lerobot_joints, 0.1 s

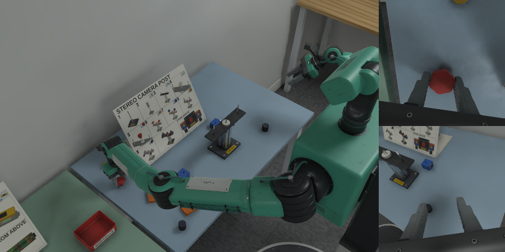R joints -29 60 35 122 -91 62 -27, 472 -445 257, 59 45 -67, 61 -79 0, 48. L joints 69 24 -83 37 -100 74 6, 771 327 27, 0 1 -100, -14 -99 0, 38. Torso joints 718. Base. Camera -154 943 1444, 46 -53 -71, -75 -66 0
{"right_j1.pos": -28.8, "right_j2.pos": 60.0, "right_j3.pos": 35.2, "right_j4.pos": 122.4, "right_j5.pos": -90.8, "right_j6.pos": 61.8, "right_j7.pos": -26.8, "right_grip.pos": 43, "left_j1.pos": 69.0, "left_j2.pos": 23.8, "left_j3.pos": -83.4, "left_j4.pos": 37.3, "left_j5.pos": -100.4, "left_j6.pos": 73.6, "left_j7.pos": 5.8, "left_grip.pos": 35, "t1.pos": 718.3, "forward.pos": 0.0, "left.pos": 0.0, "turn_left.pos": 0.0}

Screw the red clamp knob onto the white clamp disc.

{"right_j1.pos": -28.8, "right_j2.pos": 60.0, "right_j3.pos": 35.2, "right_j4.pos": 122.5, "right_j5.pos": -90.8, "right_j6.pos": 61.8, "right_j7.pos": -26.8, "right_grip.pos": 43, "left_j1.pos": 69.0, "left_j2.pos": 24.2, "left_j3.pos": -83.4, "left_j4.pos": 38.1, "left_j5.pos": -100.5, "left_j6.pos": 73.7, "left_j7.pos": 6.1, "left_grip.pos": 26, "t1.pos": 718.3, "forward.pos": 0.0, "left.pos": 0.0, "turn_left.pos": 0.0}
